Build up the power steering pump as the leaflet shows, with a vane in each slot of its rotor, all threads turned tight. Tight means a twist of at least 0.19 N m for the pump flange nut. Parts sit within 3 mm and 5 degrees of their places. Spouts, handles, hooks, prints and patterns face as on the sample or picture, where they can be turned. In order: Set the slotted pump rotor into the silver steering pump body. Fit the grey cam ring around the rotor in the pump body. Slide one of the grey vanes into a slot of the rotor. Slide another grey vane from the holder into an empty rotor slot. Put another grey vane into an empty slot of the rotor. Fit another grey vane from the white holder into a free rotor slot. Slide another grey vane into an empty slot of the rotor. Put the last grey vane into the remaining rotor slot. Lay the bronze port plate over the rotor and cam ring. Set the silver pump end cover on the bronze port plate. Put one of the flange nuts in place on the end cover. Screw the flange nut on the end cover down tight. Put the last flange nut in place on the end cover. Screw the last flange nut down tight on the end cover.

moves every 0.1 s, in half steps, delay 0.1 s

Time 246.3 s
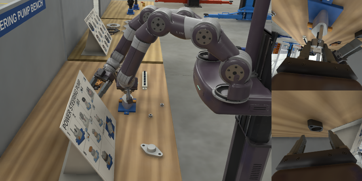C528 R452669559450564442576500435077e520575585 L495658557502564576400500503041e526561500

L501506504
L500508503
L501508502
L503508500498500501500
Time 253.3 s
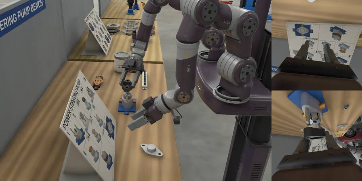C528 R494653553472564428593500464055e534552588 L499646465425564516479500402052e549540458

R502498499
hold
hold
hold
R503500500
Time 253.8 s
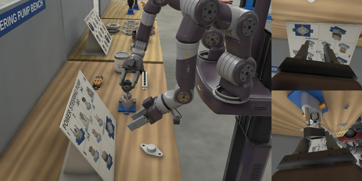C528 R494653553472564428593500464055e534552588 L499646465425564516479500402052e549540458

R503504500
R504506502
R507508502
R506508501
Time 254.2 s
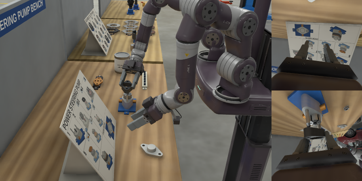C528 R494655553472564428593500464055e533553588 L499646465425564516479500402052e549540458

R503508500
R503508500
R503510500
R503508500
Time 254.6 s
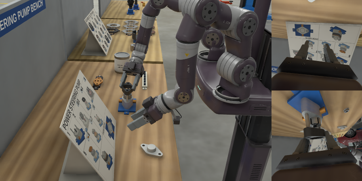C528 R495657553472564428593500464055e532555589 L499646465425564516479500402052e549540458

R503508500
R502508499
R502508499
R503508500
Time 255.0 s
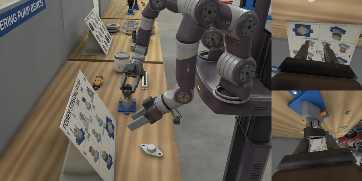C528 R495660553472564428593500464055e531557589 L499646465425564516479500402052e549540458

R503510500
R503508500
R503508500
R503508500
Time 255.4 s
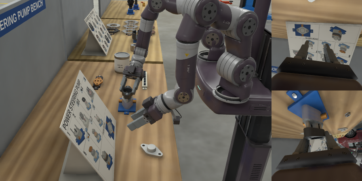C528 R495662553472564428593500464055e530559589 L499646465425564516479500402052e549540458

R503508500
R503508500
R502510499
R502508499
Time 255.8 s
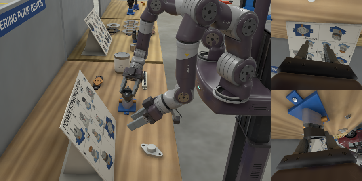C528 R495665553472564428593500464055e529561590 L499646465425564516479500402052e550540458

R503508500
R503508500
R503506500
hold
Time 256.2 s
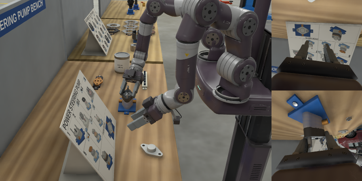C528 R495667553472563428593500464055e528564590 L499646465425564516479500402052e549540458

hold
R501498502
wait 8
R503498500500500500511
hold
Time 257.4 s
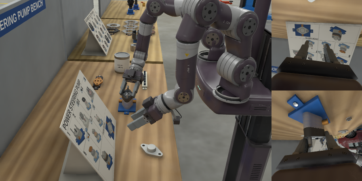C528 R495667553472564428593500464055e529564590 L499646465425564516479500402052e549540458

hold
hold
R502496499
R502486499
R502476506
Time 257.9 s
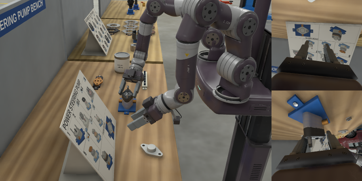C528 R495667553472564428593500464066e529563590 L499646465425564516479500402052e549540458

R502470534501508502500
R499468562503522500500
R500476582503540497500
R503486593505554496500
